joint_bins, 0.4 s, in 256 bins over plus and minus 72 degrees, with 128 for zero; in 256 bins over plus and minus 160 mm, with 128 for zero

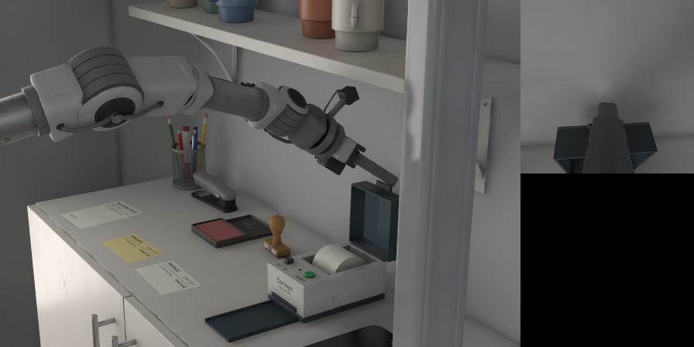R joints 104 71 38 48 93 -26 60, -1 -864 1058, -12 -81 -57, -99 14 0, 0. Torso joints 377. Camera -1090 57 1532, 81 -49 -31, -52 -85 -1

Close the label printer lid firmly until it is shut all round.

132 111 118 162 101 133 170 0 127
